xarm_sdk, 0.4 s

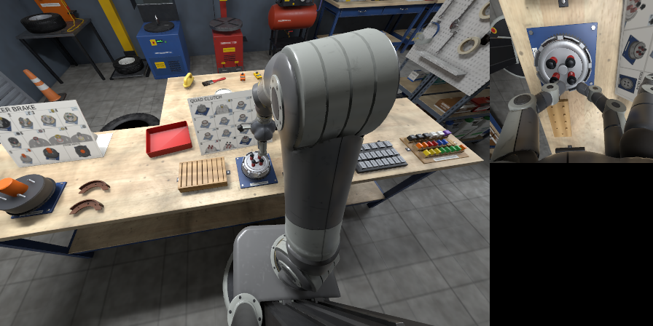R 508 61 151, 0 0 -100, 100 1 0, 18, tips 0 -22 176, 30 123 159, 0 19 178, -30 125 156. Camera 12 153 746, 58 -2 -82, -4 -100 0
arm.set_servo_cartesian([508.5, 60.9, 150.8, -179.9, 0.1, 90.4])
arm.set_gripper_position(99)
arm.move_thumb(0.0, -22.0, 175.8)
arm.move_index(30.3, 122.7, 158.8)
arm.move_middle(0.0, 19.1, 178.2)
arm.move_ring(-30.3, 124.9, 156.4)

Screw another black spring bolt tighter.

arm.set_servo_cartesian([509.5, 61.8, 151.4, -179.9, 0.1, 136.7])
arm.set_gripper_position(98)
arm.move_thumb(0.0, -21.6, 175.8)
arm.move_index(30.3, 125.1, 156.8)
arm.move_middle(0.0, 18.4, 178.1)
arm.move_ring(-30.3, 124.3, 156.4)
